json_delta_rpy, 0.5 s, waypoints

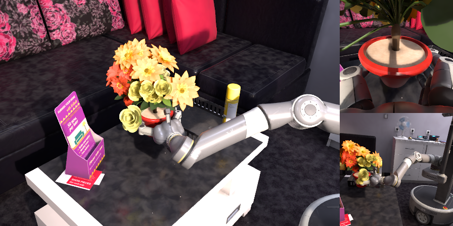R 364 840 608, 92 34 -17, 35 -94 0, 93, tips 0 -62 176, 30 63 178, 0 54 178, -30 50 178. Camera -694 863 1325, 84 -6 -54, -5 -100 3

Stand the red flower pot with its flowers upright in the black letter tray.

{"arm": {"position": {"x": 162.3, "y": -94.5, "z": -9.3}, "rotation": {"roll": 0.2, "pitch": 0.1, "yaw": 15.4}, "grip": 0.51, "thumb": {"thumb_x": 0.0, "thumb_y": 25.5, "thumb_z": -1.7}, "index": {"index_x": 0.0, "index_y": -8.6, "index_z": 0.6}, "middle": {"middle_x": 0.0, "middle_y": -17.4, "middle_z": -1.8}, "ring": {"ring_x": 0.0, "ring_y": -14.9, "ring_z": -1.7}}}
